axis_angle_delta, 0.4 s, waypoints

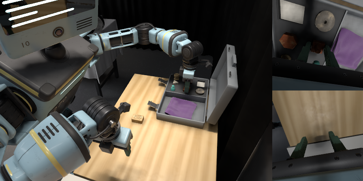R 456 -192 138, 0 19 -98, 100 1 0, 61. L 620 291 56, 0 -1 -100, 1 -100 1, 38. Base. Camera 661 -493 667, -30 72 -63, 94 33 -7

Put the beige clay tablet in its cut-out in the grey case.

right position: 0.0 0.0 0.0; rotation: -0.37 -0.40 0.84 0.1
left position: -2.3 -2.9 4.7; gripper: 4.3
base: 0.0 0.1 0.0
